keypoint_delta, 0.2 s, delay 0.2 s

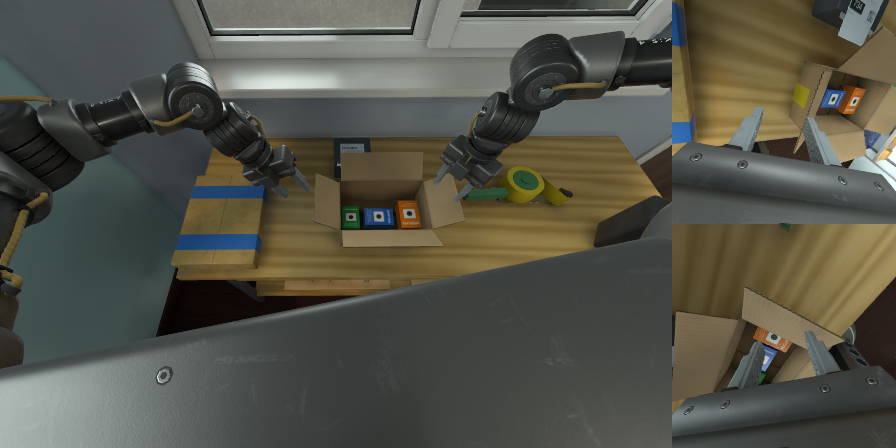R 278 518 368, -9 100 0, 66 6 -75, 54. L -105 526 369, 42 91 1, 91 -42 1, 54. Base. Camera 691, 0 89 46, 100 0 0

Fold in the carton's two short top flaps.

R595508504420467460459507541 L499500499 B500500500
